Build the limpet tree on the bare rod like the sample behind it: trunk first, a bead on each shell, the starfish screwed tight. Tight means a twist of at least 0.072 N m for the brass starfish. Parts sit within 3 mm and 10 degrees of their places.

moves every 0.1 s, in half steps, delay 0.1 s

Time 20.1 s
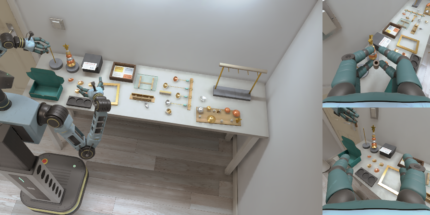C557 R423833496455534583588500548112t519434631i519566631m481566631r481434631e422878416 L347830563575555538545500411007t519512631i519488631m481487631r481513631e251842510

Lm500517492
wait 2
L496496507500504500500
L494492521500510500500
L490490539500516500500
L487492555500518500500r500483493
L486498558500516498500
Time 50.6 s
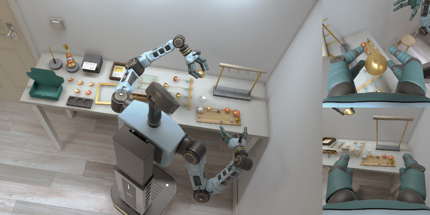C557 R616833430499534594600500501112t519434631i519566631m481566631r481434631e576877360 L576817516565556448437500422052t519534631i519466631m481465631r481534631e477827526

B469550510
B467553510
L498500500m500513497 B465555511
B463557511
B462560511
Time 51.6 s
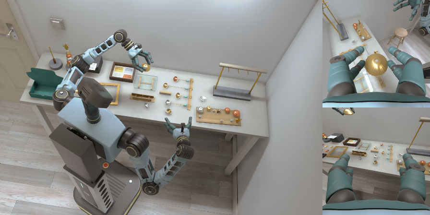C557 R544833441492534594600500509112t519434631i519566631m481566631r481434631e515877368 L497817523569556453444500417052t519534631i519466631m481466631r481535631e404827526

B459563513
B460563512
Lr500487498 B461562512
B462560512
B463558511
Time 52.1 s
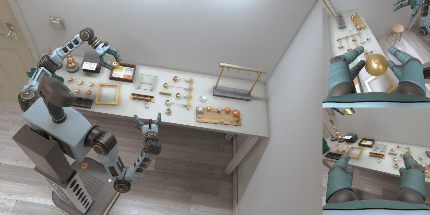C557 R499833445487534593599500514112t519434631i519566631m481566631r481434631e469877371 L448817525571556457448500415052t519534631i519466631m481466631r481535630e350827522

B464556510
B466554510
Lr500486499 B468551510
Lm500513499 B470548510
B471545509
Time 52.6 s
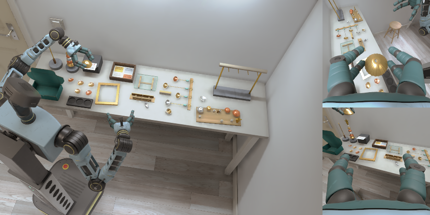C557 R467833446484534593599500517112t519434631i519566631m481566631r481434631e443877371 L413817524572556459451500413052t519534631i519466631m481466631r481535631e319827519

B474541508
B477537507
Lm500514498 B479533506
B481529506
B485525505
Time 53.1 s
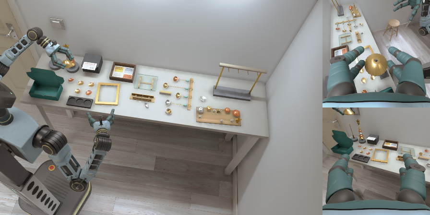C557 R440833446481534592598500520112t519434631i519566631m481566631r481434631e416877370 L384817523574556461453500412052t519534631i519466631m481465632r481534631e287827514

B488520504
B491515503
Lm500514497 B493510502
Lm500515497 B496505501
B500505501
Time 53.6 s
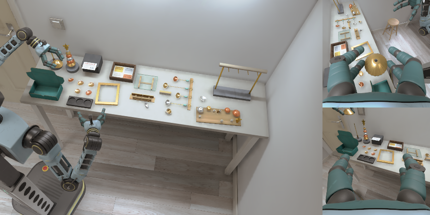C557 R431833446480534592598500521112t519434631i519566631m481566631r481434631e408877370 L375817522574556462454500411052t519534631i519466631m481465631r481534631e278827512

B505515502
B509530504
B513543505
B515551507
B516553507
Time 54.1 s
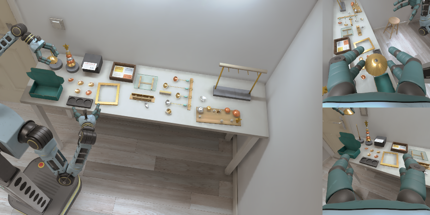C557 R420833457479534592597500522112t519434631i519566631m481566631r481434631e399877379 L363817532574556463455500410052t519534631i519466631m481466631r481534631e267827519

B514548507
Lr500486497 B511537505
B506522503
hold
hold
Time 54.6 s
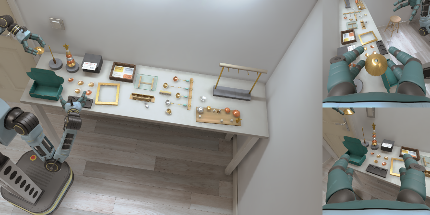C557 R402833473477534591597500524112t519434631i519566631m481566631r481434631e382878395 L343817547575555464457500410052t519534631i519466631m481466631r481534631e247827533

hold
hold
hold
Lm500515497
hold
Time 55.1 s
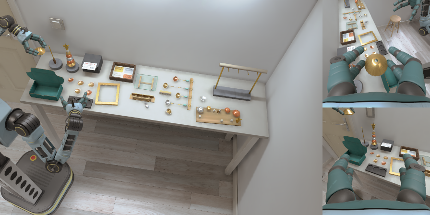C557 R404833472477534591597500524112t519434631i519566631m481566631r481434631e382877395 L345817546575556465457500410052t519534631i519466631m481466631r481534631e247827533

hold
Lr500485498
hold
hold
L495506507500492500500
L495512517500484498500
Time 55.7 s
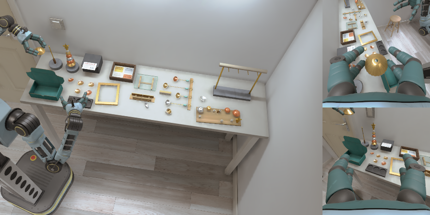C557 R404833472477534591597500524112t519434631i519566631m481566631r481434631e382877395 L345817546575556465457500410052t519534631i519466631m481466631r481535631e247827533

L491524533498470498500
L491532545498460498500
L490538553499452496500
L489540557499450496500
L488540559501448496500
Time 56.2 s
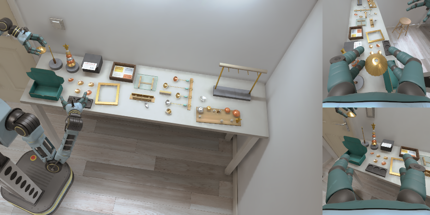C557 R404833472477534591597500524112t519434631i519566631m481566631r481434631e382877395 L344821553581555479475500403052t519534631i519466631m481466631r481535631e242830532

L488540559501448496500r500484498
L488542559501448496500
L488542559501446496500
L489542557501446496500
L489542557501448496500
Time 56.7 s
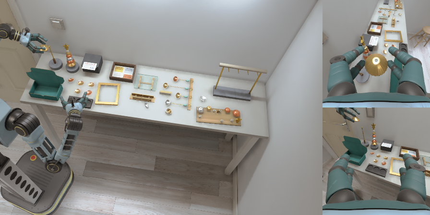C557 R404833472477534591597500524112t519434631i519566631m481566631r481434631e382877395 L342830567584553512514500401052t519534631i519466631m481466631r481534631e233834530

L490542559503452496500r500484497
L490544559503458496500
L491544557503468496500
L492540551500478498500e500508498
L491538545
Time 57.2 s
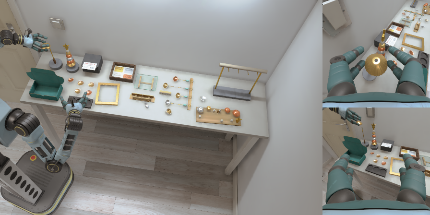C557 R404833472477534591597500524112t519434631i519566631m481566631r481434631e382877395 L340839579578551536541500409052t519534631i519466631m481466631r481534631e232837529

L492532539
L495522526502496500500
L495512513
hold
hold
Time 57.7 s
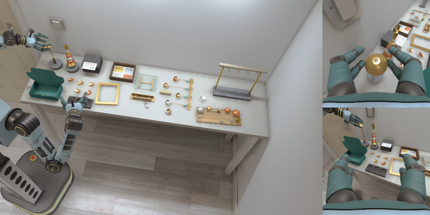C557 R404833472477534591597500524112t519434631i519566631m481566631r481434631e382878395 L340844585577551539545500411052t519534631i519466631m481466631r481534631e232838529

hold
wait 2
L502508502
L505516505m500515496
L507522505
L505522505
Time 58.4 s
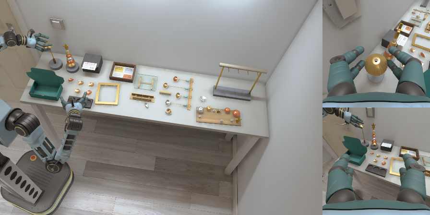C557 R404833472477534591597500524112t519434631i519566631m481566631r481434631e382878395 L340846586577551539545501411052t519534631i519466631m481466631r481534631e233838529

L502520502
L500520500m500516497r500484496
L500520498
L498524498m500516498
L498536498r500485497
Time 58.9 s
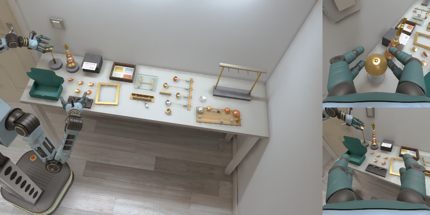C557 R404833472477534591597500524112t519434631i519566631m481566631r481434631e382878395 L341850587577551540546501411052t519534631i519466631m481466630r481534631e233840528

L498552498
L498566498
L498580498m500516498
L498578500m500496501r500504501
L498578500m500489502r500511502
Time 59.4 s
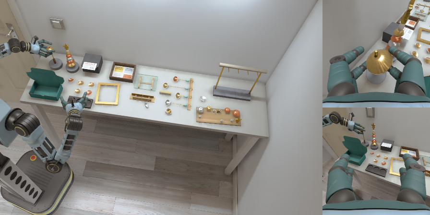C557 R404833472477534591597500524112t519434631i519566631m481566631r481434631e382878395 L341863587577551539545501411052t519534631i519466631m481479629r481521629e233845526

L496578497m500487502r500512502
L496578497m500492501r500508501e502522488
L496572499
L498564498
L498548498
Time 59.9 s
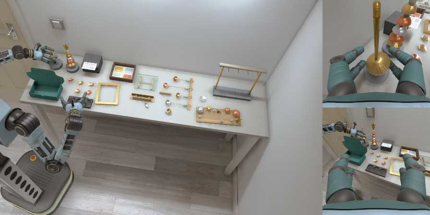C557 R404833472477534591597500524112t519434631i519566631m481566631r481434631e382877395 L341876587577551539545501411052t519534631i519466631m481467631r481533631e233849524

L498534498t500506500i500494500m500494500r500507500
L498520498t500508500i500492500m500491500r500509500
hold
hold
Lm500498500
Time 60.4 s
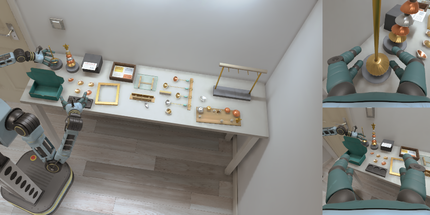C557 R404833472477534591597500524112t519434631i519566631m481566631r481434631e382877395 L341882587577551540545501411066t519541631i519459631m481459631r481541631e234851523

hold
hold
hold
L489494494t500502500i500497500m500498500r500502500
L480488488
L478472488
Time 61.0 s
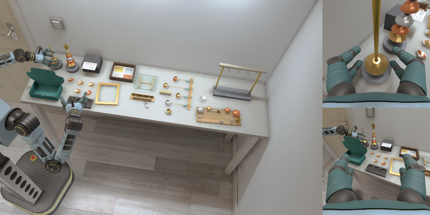C557 R404833472477534591597500524112t519434631i519566631m481566631r481434631e382877395 L341882586577551540545501411068t519542631i519458631m481458631r481542631e234852523

L482454490i500499500
L485422493
L489394494
L489374494e484452519
L489360492
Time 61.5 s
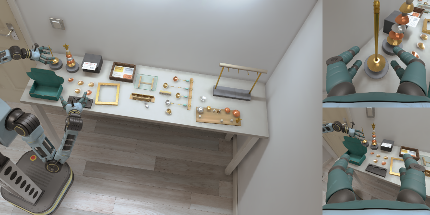C557 R404833472477534591597500524112t519434631i519566631m481566631r481434631e382877395 L337872585577551540546501411071t519544631i519456631m481456631r481544631e229849524

L487356491
L492356488t500493500i500506500m500506500r500493500
L505368483498502500500t500487500i500512500m500512500r500487500
L526384472500504498500t500488500i500512500
L557420458500506498500t500488500i500512500m500512500r500488500
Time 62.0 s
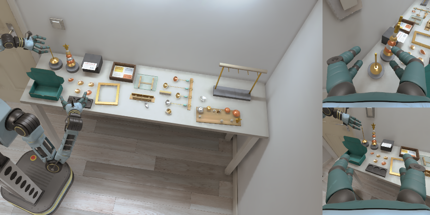C557 R404833472477534591597500524112t519434631i519566631m481566631r481434631e382878395 L336843583577551539545500411056t519535631i519463631m481463631r481536631e230837528

L586452446500508498500t500488500i500512500m500512500r500488500e566480519
L607484435500508498500t500496500i500505500m500505500r500496500e578490515
L617504431500508498500t500496499i500507498m500507498r500493499e587498511
L622514428500510498500t500497500i500505500m500505500r500496500e593502506
L622520428500510498500i500505499m500505499r500496499
